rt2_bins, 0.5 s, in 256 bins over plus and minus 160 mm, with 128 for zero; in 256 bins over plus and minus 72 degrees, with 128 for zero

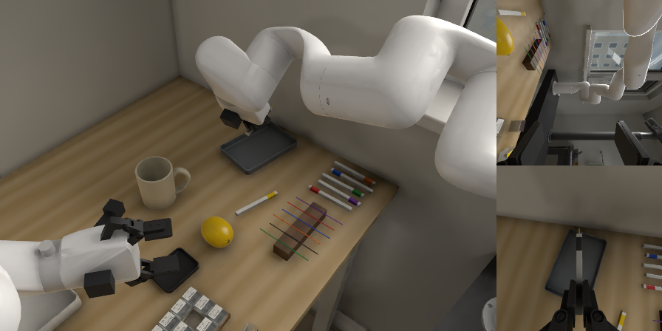R 698 -218 913, 16 -47 -87, -95 -31 -1, 8. L 502 133 963, -49 -87 0, 0 0 100, 89. Camera 146 289 1511, 53 -48 -70, -66 -75 2

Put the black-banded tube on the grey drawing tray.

0 134 125 91 128 128 117 255 128 128 128 128 128 128 1
